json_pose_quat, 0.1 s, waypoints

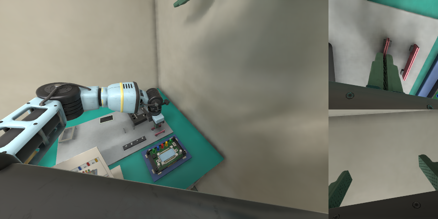R 632 53 1461, 76 56 -33, -17 -33 -93, 110. L 500 110 893, 0 0 -100, -79 -62 -1, 3. Base. Camera 127 11 1418, 69 9 -71, 14 -99 0
{"right": {"position": [0.632, 0.053, 1.461], "rotation": [0.493, -0.756, 0.307, -0.302], "gripper": 0.110}, "left": {"position": [0.500, 0.110, 0.893], "rotation": [0.003, -0.899, 0.438, -0.001], "gripper": 0.003}, "base": [0.000, 0.000, 0.000]}

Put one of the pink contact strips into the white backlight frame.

{"right": {"rotation": [0.492, -0.757, 0.307, -0.301]}, "left": {"position": [0.500, 0.110, 0.901], "rotation": [0.001, -0.897, 0.443, 0.001], "gripper": 0.000}}
